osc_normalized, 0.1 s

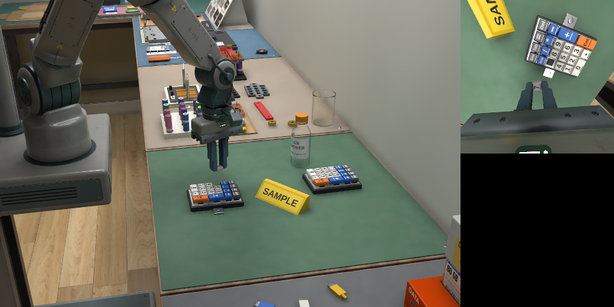R 421 -91 54, 0 0 -100, -92 -40 0, 16. Base. Camera 249 -1245 652, 15 88 -44, 98 -18 -2

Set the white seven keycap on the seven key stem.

[-0.018, -0.068, -0.007, -0.004, 0.005, -0.161, 0.80, 0.000, 0.000, 0.000]
